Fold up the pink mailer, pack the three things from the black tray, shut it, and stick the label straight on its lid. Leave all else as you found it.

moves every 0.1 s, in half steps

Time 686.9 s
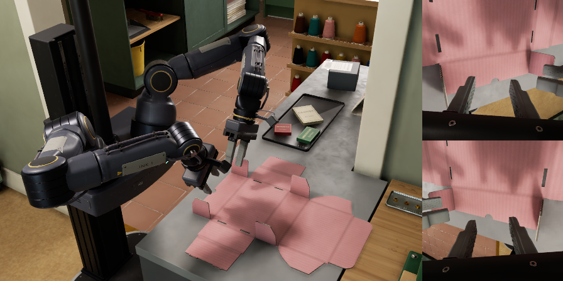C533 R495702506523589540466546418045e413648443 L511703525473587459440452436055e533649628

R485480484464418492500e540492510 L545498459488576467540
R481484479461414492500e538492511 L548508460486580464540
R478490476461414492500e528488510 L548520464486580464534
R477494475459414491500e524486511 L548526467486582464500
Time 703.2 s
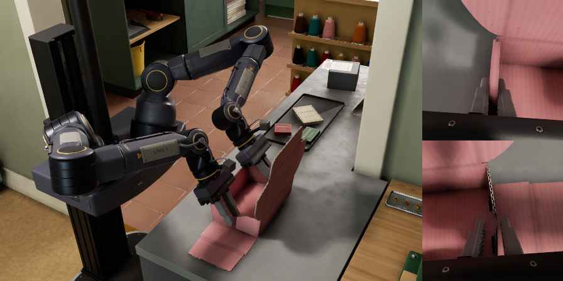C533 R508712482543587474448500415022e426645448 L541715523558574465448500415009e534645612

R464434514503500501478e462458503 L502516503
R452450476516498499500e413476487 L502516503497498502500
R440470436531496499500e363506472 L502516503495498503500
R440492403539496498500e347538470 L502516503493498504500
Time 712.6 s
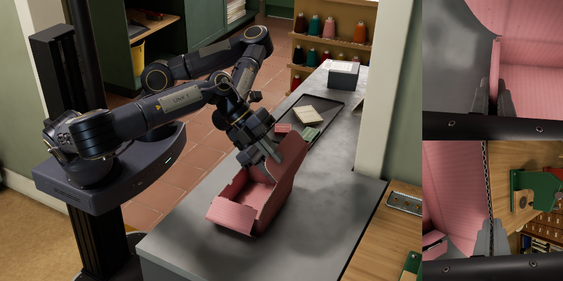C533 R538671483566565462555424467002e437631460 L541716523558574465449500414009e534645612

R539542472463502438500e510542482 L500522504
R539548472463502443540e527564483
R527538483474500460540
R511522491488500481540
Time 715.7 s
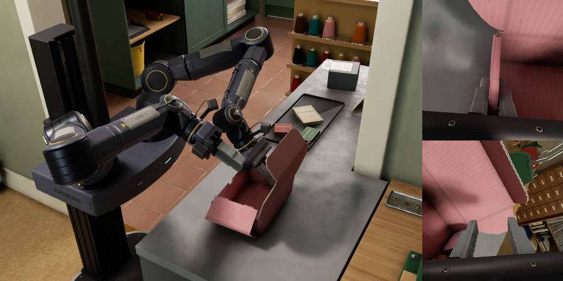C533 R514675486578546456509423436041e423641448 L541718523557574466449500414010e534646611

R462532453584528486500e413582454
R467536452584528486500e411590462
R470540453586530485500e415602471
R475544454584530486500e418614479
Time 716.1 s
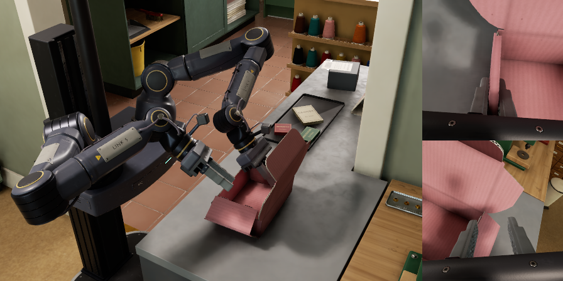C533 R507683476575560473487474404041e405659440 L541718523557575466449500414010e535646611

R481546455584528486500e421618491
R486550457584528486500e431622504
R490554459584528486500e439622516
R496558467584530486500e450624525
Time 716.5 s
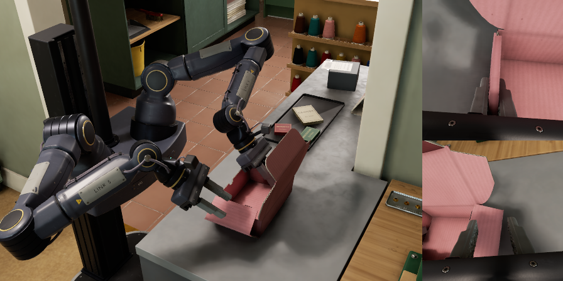C533 R504693467578563495468533411041e391683441 L541718523557575466449500414010e535646611

R502556473578528485500
R504536488548516490500
R501516494519506497500
R499500503
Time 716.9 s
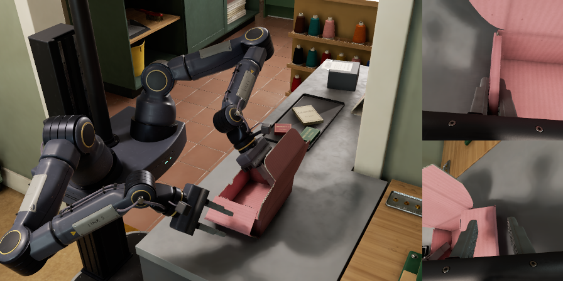C533 R505701463582557507461565435041e386699445 L541718523557575466449500414010e535647611

hold
R499498503500500500500
hold
R501502502
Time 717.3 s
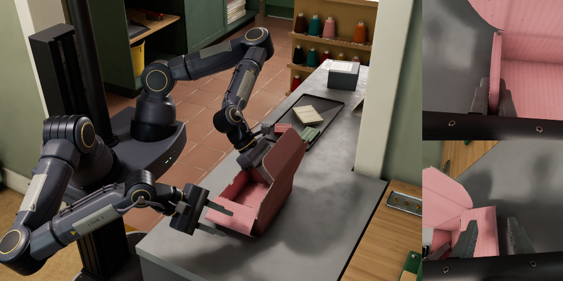C533 R504701463582557507461565435041e386698445 L541719523556575466449500414010e535647611

R513520513
R528538525502500499500
R534538535e533532507
R529528538498500501500e537524505
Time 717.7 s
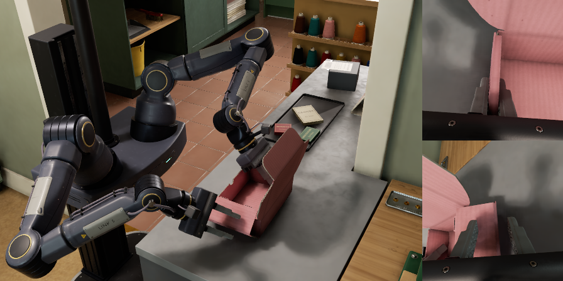C533 R510707468582556508461566435041e390702446 L541719523556575466449500414010e535647611

R522508538494500502500
R519494537491500504505
R518486536488500508500
R520486535485500510511
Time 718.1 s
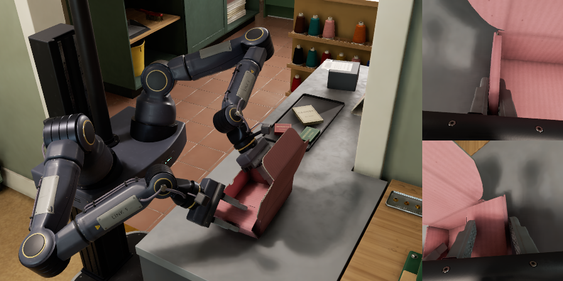C533 R514706475580560504459559431052e399701445 L541719523556575466449500414010e535647611

R519490533483500511500
R516496532481500512495
R514506529469500518500e569450493
R511516524454500528490e589432498
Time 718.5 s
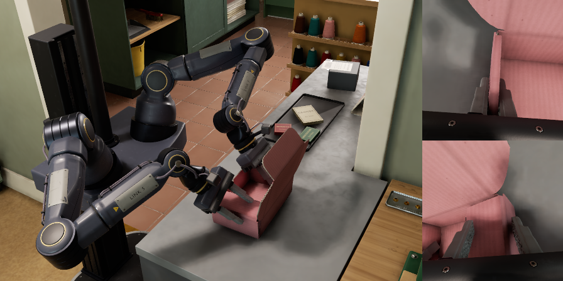C533 R517707480573568492453541422053e411692443 L541719523556576466449500414010e535646611

R506526513445500533500e594430506
R502534503445500533486
R499542503460498526500
R498548501478498517496
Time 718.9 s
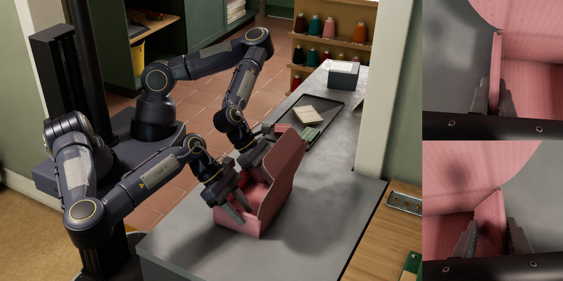C533 R517713480559574467448503414036e428679445 L541719524556576467449500414010e535646611

R497538499491500508500
R498522501499500503487
R495506496
R496502500502498499490
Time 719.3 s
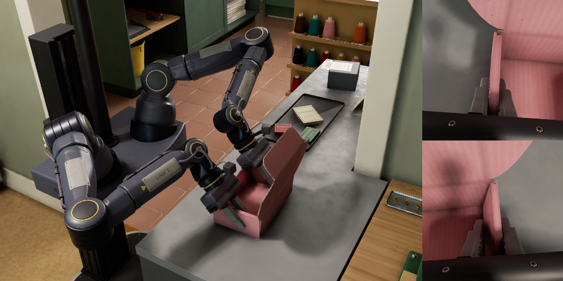C533 R516716479557574465448500414018e428679445 L541719524556576467449500414010e535646611

R495500496500498500490
R498498501502498499492
R497494499502500499493
R497492502502500499495
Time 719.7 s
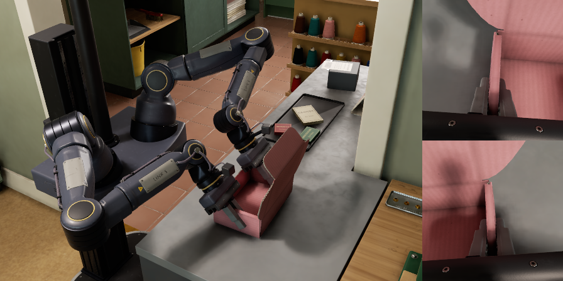C533 R516716478558574466449500414009e426679444 L541719524556576467449500414010e535646611

hold
R498496501
hold
hold
R497508502502500499508e494514499
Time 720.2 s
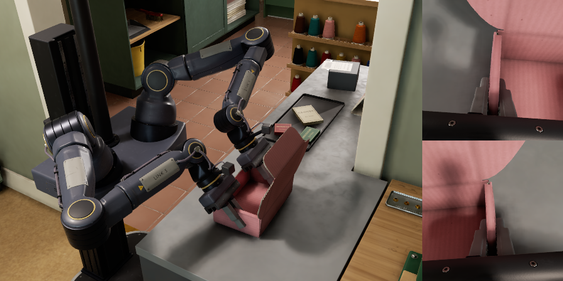C533 R516716478557574465448499414008e426678444 L541719524556576466449500414010e535646612

R495518503e492522498
R493522504
R495526503
R495532503
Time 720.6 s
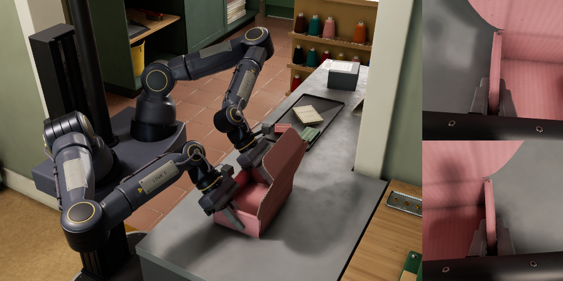C533 R515717478558574465448500414009e426680444 L541719524556576467449500414010e535646611

R497530502503500501508
hold
R498522501499500498500
hold
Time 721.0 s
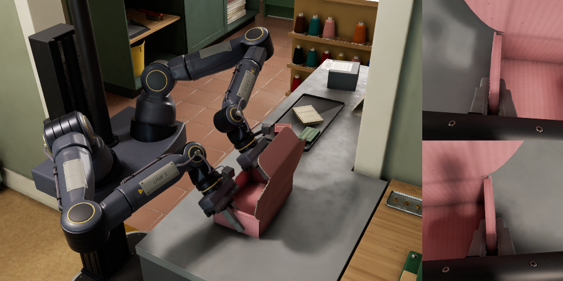C533 R515719478556576466448500414010e426681444 L541719524556576467449500414010e535647611

hold
R498520501498498497514 L502516499497500495514
hold
hold
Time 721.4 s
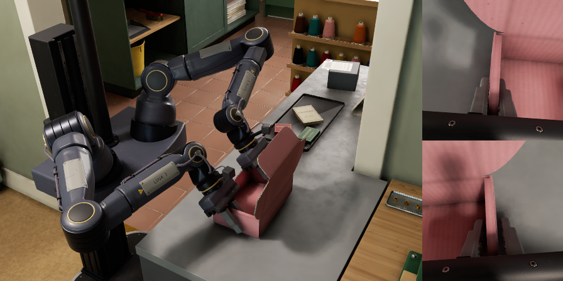C533 R515719479556576467449501414024e426681444 L541719524556576467449500414010e535647611

hold
hold
hold
hold
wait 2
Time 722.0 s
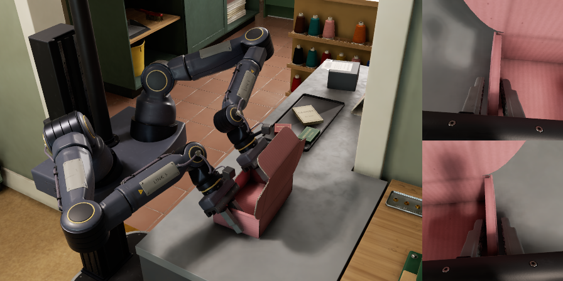C533 R515719479556576468449501414024e426681444 L541719524556576466449500414024e535647611

hold
R499514498 L503512501
R499494498 L503492501
R499474498 L504474500
R499472498 L503472498
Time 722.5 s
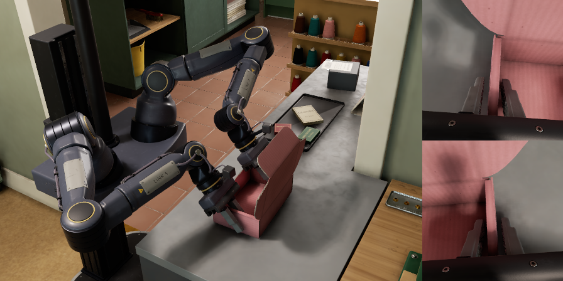C533 R515717478556576467449500414024e426679444 L542717523556575466449500414024e534645612

hold
R498496501
L498498501
R497492502e501506502 L497490502
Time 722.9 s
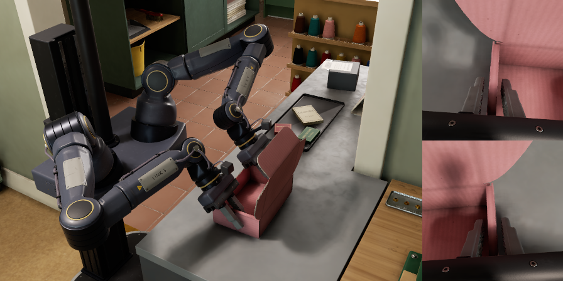C533 R515715478557575466449500414024e426678444 L542715523557574466449500414024e534644612

R491450504e502480499 L493448507e489472512
R480408506500496500521e491452494 L490408518502502499540e475442535
R458406494501470502500e432456479 L508408557508510505540e460432585
R441434474506440506500e367486471 L531438596514520510540e445440628
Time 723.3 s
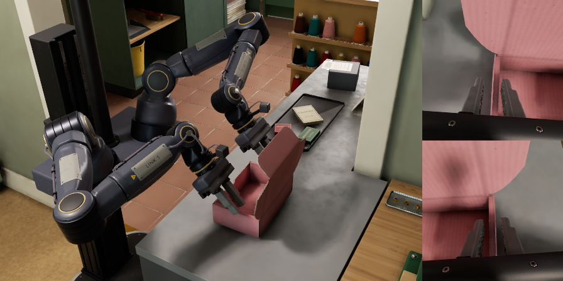C533 R511701479559575471456500410024e421672442 L542701528556575466446501416024e529634620

R441446457507424507500e353504478 L546466620518526512540e434458645
R456434454506422506500e389508490 L551476624519528514540e429474634
R480424454508422505500e450506499 L554486625519528514540e435494613
R499422453508422505500e507502500 L554490625518528512540e445510595
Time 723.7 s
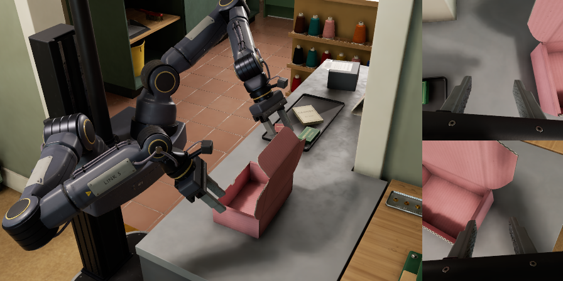C533 R502688470561579507507504400045e399672439 L551695552542584467431505427065e515628647

R523426454508420505500e560492502 L552496626519528511533e456524583
R543440460506422506500e603480508 L550498622519528511500e467534567
R559466469503430505500e623476518 L545502611518526512500e479536549
R567486478503434505500 L542504606516524511500e487532535
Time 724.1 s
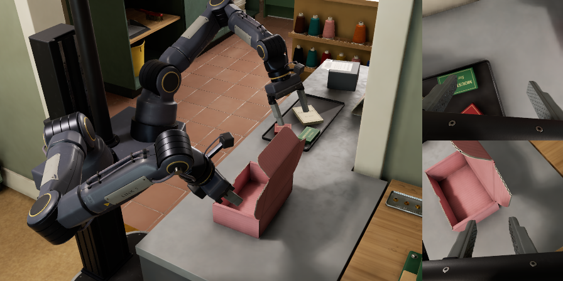C533 R510676461545579541557510418045e416669441 L562694577528591471418507443098e507634662

R558500487502448503500 L540506603516522511500e493528526
R532504494501470502500 L546510613518524512500e497530521
L549516621519526511500e504532514
R497502499 L549522623519528511500e512530504
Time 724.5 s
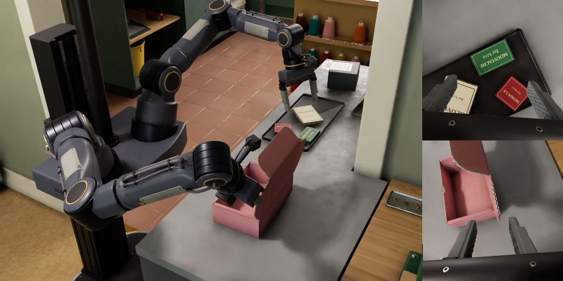C533 R517676459532579552575512435045e431666446 L572697600516596478409505458098e506640667

L546534616520528513500e519532497
R500500500 L544556605520528513500e530540490
L533562581518524510500e530542490
L518542546e519526493
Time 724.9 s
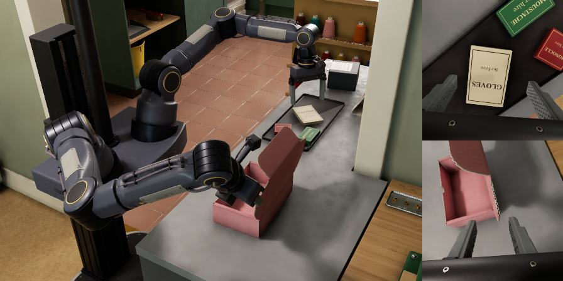C533 R518676459532579552575512435045e431666446 L581706621503599488403500477098e510648667

L503512512506504501500
hold
hold
hold
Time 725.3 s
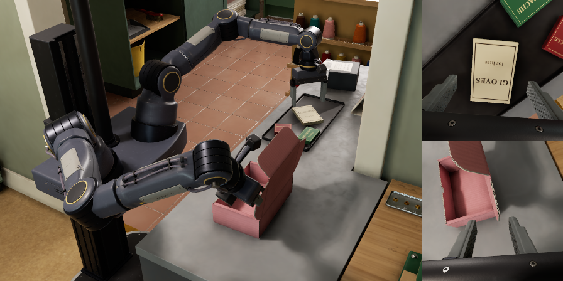C533 R518676459532579552575512435045e431666446 L581708623502599490402500479098e511648666

hold
R494500499 L496498498
hold
hold
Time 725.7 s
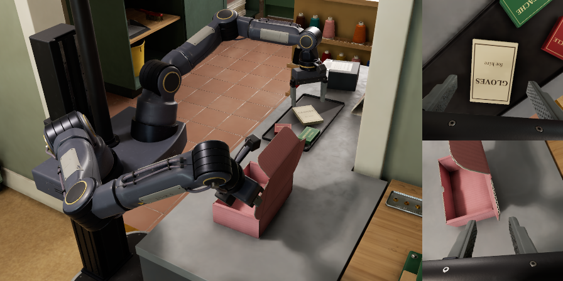C533 R517676459532579552575512435045e431666445 L581708622502599490402500479098e511648666

L499498498
hold
L497500499
L497524502
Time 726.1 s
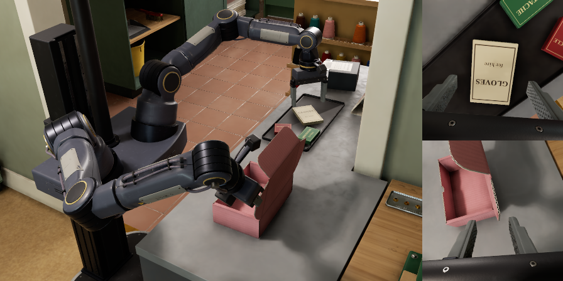C533 R517676459532579552575512435045e431666445 L581708622502599490402500479098e511648666

L497556502
L498566501
L497548499499500498469
L497526499
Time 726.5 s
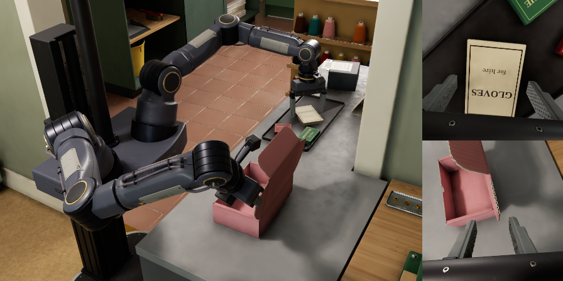C533 R517676459532579552575512435045e431666445 L581720622503599490402500479098e512653667

hold
hold
hold
hold
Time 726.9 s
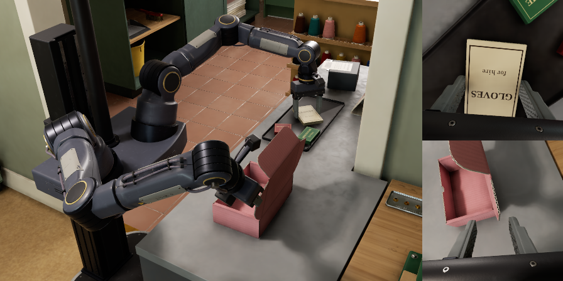C533 R517676459532579552575512435045e431666445 L581721622503599490402501478073e512653667

hold
hold
L498476501e502498499
L495452496e500482496
L479428468500490500500e496462491
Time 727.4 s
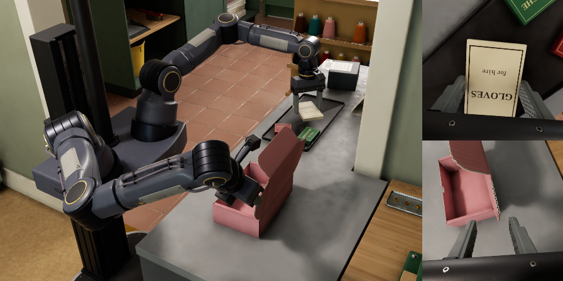C533 R517676459532579552575512435045e430666445 L581715622503599490402501478073e511652667

L462416434500480500500e496446483
L447422403500476500500e499444477
L439444390500476500500e507452470
L434464383498474501500e514462463
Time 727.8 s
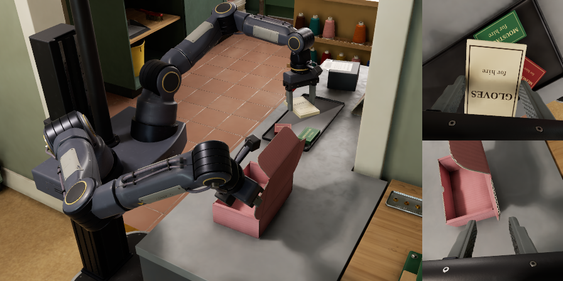C533 R517676459532579552575512435045e431666445 L570701602505599491408501462073e511641663

L433472381498474501500e521466455
L433480377498474501500e529470446
L433484377500476500500e534474438
L432488372500474500500e538478426
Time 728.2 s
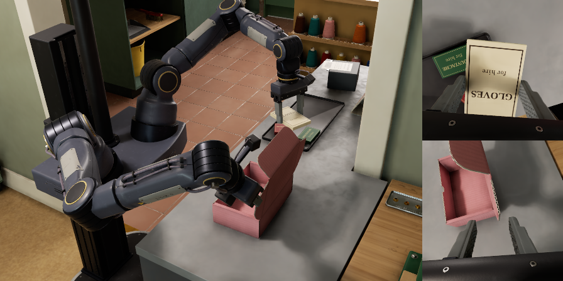C533 R517676459532579552575512435045e431666445 L557697577507599492416501446073e516634653

L434490376498474501500e540482417
L436494375498474501500e540488410
L435496373498474501500e540492400
L435502373500474500500e538500390
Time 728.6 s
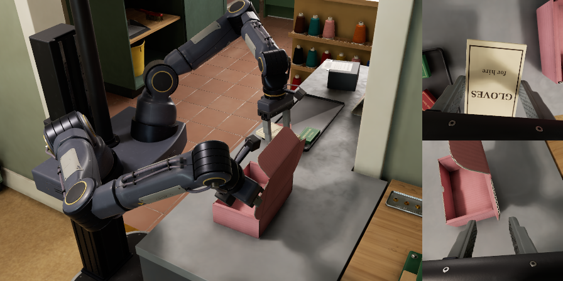C533 R517676459532579552575512435045e430666445 L544697551507599493428501431073e524631634

L440502377499474498500e534504386
L442508373497474499500e525508377
L446512371497474499500e518514369
L454524373498474501500e512526366
